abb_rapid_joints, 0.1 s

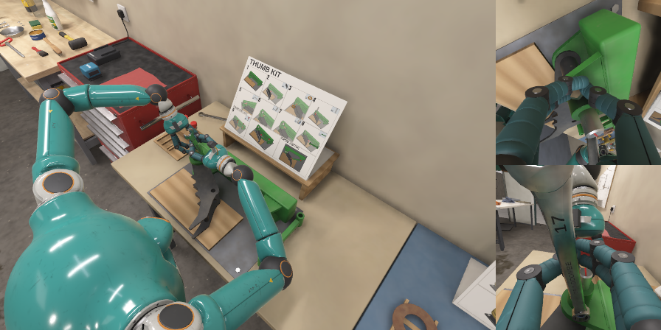R joints 66 21 -46 91 109 -30 29, 449 213 215, 0 100 -1, 98 1 22, 0, tips 0 -6 143, 12 4 147, -12 7 146. L joints 87 89 -74 105 -63 63 6, 472 271 129, 14 -42 -90, 88 -36 30, 0, tips 0 10 145, 12 4 141, -12 -15 146. Torso joints 473. Base. Camera 60 -404 900, 48 44 -75, 68 -73 0
T_ROB_R: MoveAbsJ [66.3,21.3,-45.6,91.3,109.4,-30.2,28.7], vmax, fine, tool0;
T_ROB_R: g_MoveTo 0.0;
T_ROB_R: Set_thumb [0.0,-5.6,142.8];
T_ROB_R: Set_index [11.5,4.4,146.5];
T_ROB_R: Set_middle [-11.5,6.6,145.6];
T_ROB_L: MoveAbsJ [86.8,88.6,-74.1,105.2,-63.0,63.2,6.0], vmax, fine, tool0;
T_ROB_L: g_MoveTo 0.0;
T_ROB_L: Set_thumb [0.0,10.2,144.8];
T_ROB_L: Set_index [11.5,4.5,141.0];
T_ROB_L: Set_middle [-11.5,-15.1,146.4];
Set_torso [472.7];
Set_base [0.0,0.0,0.0];

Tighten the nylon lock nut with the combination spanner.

T_ROB_R: MoveAbsJ [69.5,19.4,-44.1,80.5,119.5,-34.8,43.2], vmax, fine, tool0;
T_ROB_R: Set_thumb [0.0,5.9,136.8];
T_ROB_R: Set_index [11.5,-3.6,142.5];
T_ROB_R: Set_middle [-11.5,-2.3,141.7];
T_ROB_L: MoveAbsJ [84.8,92.7,-73.6,111.4,-67.0,55.2,6.3], vmax, fine, tool0;
T_ROB_L: Set_thumb [0.0,-13.1,131.4];
T_ROB_L: Set_index [11.5,11.1,136.3];
T_ROB_L: Set_middle [-11.5,7.8,136.4];
Set_base [0.0,0.1,0.0];
